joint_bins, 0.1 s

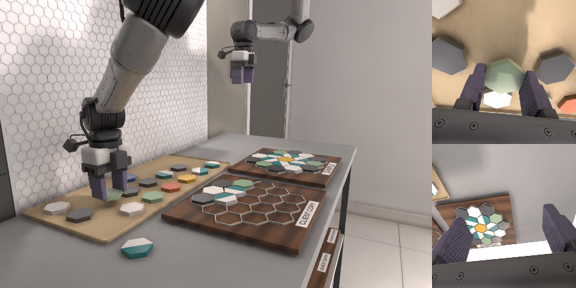R joints 14 57 -64 137 35 -88 71, 231 -230 266, 0 0 -100, 0 -100 0, 94. L joints -5 44 -35 84 38 -57 21, 285 395 43, 0 0 -100, -5 -100 0, 47. Torso joints 678. Base. Camera -243 872 309, 46 -86 -23, -88 -47 0

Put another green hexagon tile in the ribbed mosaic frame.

128 128 128 128 128 128 128 255 116 132 130 142 122 128 138 100 128 128 128 128
